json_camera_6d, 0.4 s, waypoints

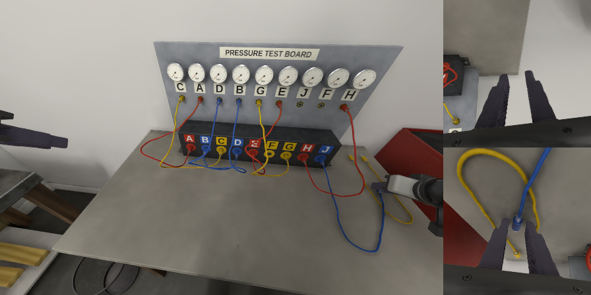R 575 145 531, 29 19 94, -89 -30 34, 26. L -394 -11 343, -4 14 99, -100 5 -5, 26. Base. Head -4 42. Camera 486, 0 -74 -67
{"right": {"position": [0.575, 0.145, 0.531], "rotation": [-0.345, 0.935, -0.081, -0.892, -0.299, 0.339], "gripper": 0.026}, "left": {"position": [-0.394, -0.011, 0.343], "rotation": [0.052, 0.989, -0.140, -0.998, 0.046, -0.046], "gripper": 0.026}, "base": [0.000, 0.000, 0.000], "head": [-0.069, 0.733]}

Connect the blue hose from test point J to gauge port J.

{"right": {"position": [0.574, 0.149, 0.536], "rotation": [-0.345, 0.935, -0.080, -0.892, -0.300, 0.339], "gripper": 0.000}, "left": {"position": [-0.394, -0.011, 0.344], "rotation": [0.052, 0.989, -0.140, -0.998, 0.046, -0.046], "gripper": 0.026}, "base": [0.000, 0.000, 0.000], "head": [-0.071, 0.733]}
